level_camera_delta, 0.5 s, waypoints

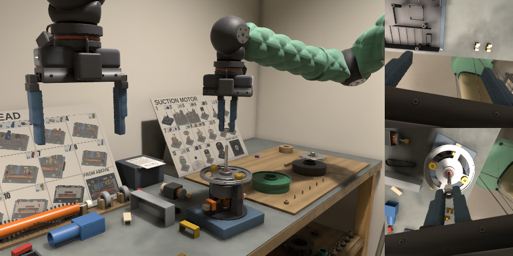R 84 141 777, 0 100 0, 97 0 -24, 14. L -164 98 489, 0 100 0, 79 0 62, 110. Base. Camera 1204, 0 18 98, 100 -1 0

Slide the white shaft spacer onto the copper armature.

R500540500500500500486 L500500500500500500500 B500500500
